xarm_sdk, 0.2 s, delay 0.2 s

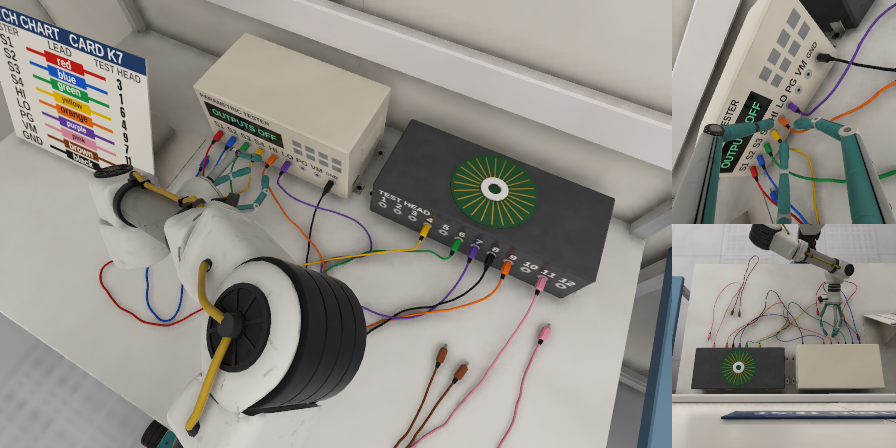R 700 68 88, 86 -1 -51, -51 0 -86, 35, tips 0 -24 199, 21 12 200, -21 12 200. Base. Camera 386 -288 724, 40 21 -89, 47 -88 0
arm.set_servo_cartesian([700.2, 68.1, 87.6, -120.7, -0.2, -90.5])
arm.set_gripper_position(170)
arm.move_thumb(0.0, -24.0, 199.3)
arm.move_index(20.7, 11.9, 199.7)
arm.move_middle(-20.5, 12.1, 199.5)
base.move(0.0, 0.0, 0.0)

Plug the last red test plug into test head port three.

arm.set_servo_cartesian([595.9, 28.9, 92.4, -126.2, -0.1, -89.6])
arm.set_gripper_position(171)
arm.move_thumb(0.0, -24.3, 199.3)
arm.move_index(20.8, 12.1, 199.7)
arm.move_middle(-20.6, 12.3, 199.5)
base.move(-0.1, 0.1, 0.0)
